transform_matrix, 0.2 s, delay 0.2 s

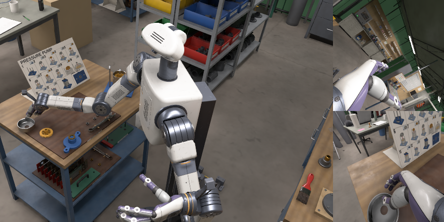R 647 -540 55, 59 2 -80, -25 -95 -20, 22, tips 15 29 125, 24 66 125, 6 66 125, -10 40 66, -22 39 60. L 291 477 592, 74 -65 16, -66 -75 3, 96, tips 15 12 123, 21 -106 124, 4 -106 125, -13 -107 122, -28 -104 102. Base. Camera 437 986 1324, -29 -72 -63, -95 29 11
right matrix: 0.764 -0.248 0.595 0.647 -0.322 -0.947 0.018 -0.540 0.559 -0.205 -0.804 0.055; gripper: 0.022; thumb: 0.015 0.029 0.125; index: 0.024 0.066 0.125; middle: 0.006 0.066 0.125; ring: -0.010 0.040 0.066; little: -0.022 0.039 0.060
left matrix: -0.100 -0.662 0.743 0.291 0.122 -0.749 -0.651 0.477 0.988 0.025 0.155 0.592; gripper: 0.096; thumb: 0.015 0.012 0.123; index: 0.021 -0.106 0.124; middle: 0.004 -0.106 0.125; ring: -0.013 -0.107 0.122; little: -0.028 -0.104 0.102
base: 0.000 0.000 0.000

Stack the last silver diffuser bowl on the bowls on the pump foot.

right matrix: 0.764 -0.249 0.595 0.646 -0.322 -0.947 0.017 -0.540 0.559 -0.204 -0.804 0.031; gripper: 0.009; thumb: 0.015 0.037 0.125; index: 0.024 0.059 0.125; middle: 0.006 0.060 0.125; ring: -0.010 0.041 0.066; little: -0.021 0.039 0.059
left matrix: -0.100 -0.662 0.743 0.291 0.121 -0.749 -0.651 0.477 0.988 0.025 0.155 0.592
